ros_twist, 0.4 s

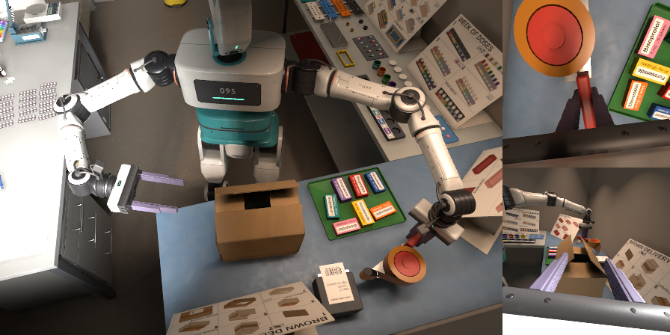R 471 -104 305, -1 99 -14, 100 1 0, 76. L 454 624 107, -1 1 -100, -69 -72 0, 22. Base. Camera 858 155 1086, -54 -7 -84, -10 99 -1

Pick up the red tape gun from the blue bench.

right_twist: {linear: {x: 0.000, y: 0.000, z: 0.000}, angular: {x: 0.00, y: 0.00, z: 0.00}}
right_gripper: {position: 0.076}
left_twist: {linear: {x: 0.016, y: -0.049, z: -0.102}, angular: {x: -0.02, y: 0.00, z: 0.68}}
left_gripper: {position: 0.000}
cmd_vel: {linear: {x: 0.000, y: 0.000}, angular: {z: 0.000}}
